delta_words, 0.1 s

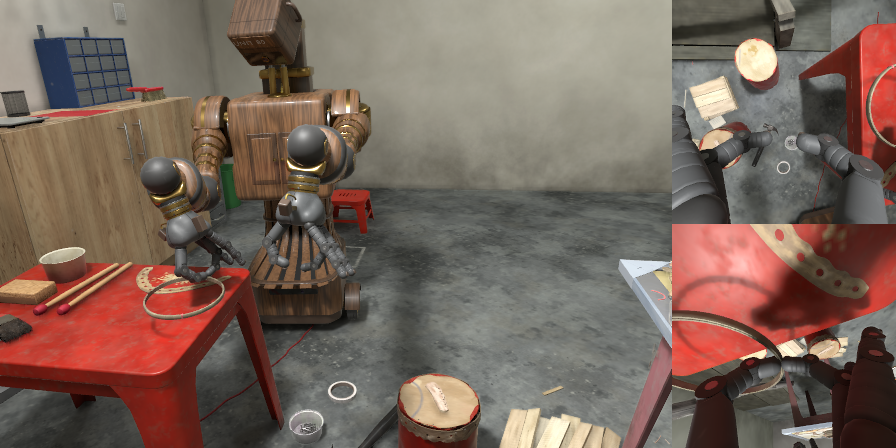R -294 436 910, 32 94 -13, 50 -5 87, 0, tips 0 -12 129, 23 90 139, 0 5 130, -23 80 144. L -98 380 806, -16 94 -30, -94 -5 34, 24, tips 0 22 129, 23 -103 129, 0 -20 131, -23 -103 129. Camera 980, -2 34 94, 100 5 0

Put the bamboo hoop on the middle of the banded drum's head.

R right 33 up 2 away 9 ccw 9t500515490i500499501m500480486r500498500 L left 1 down 2 away 1 cw 1 close 1t500501500i500499500m500500500r500501500
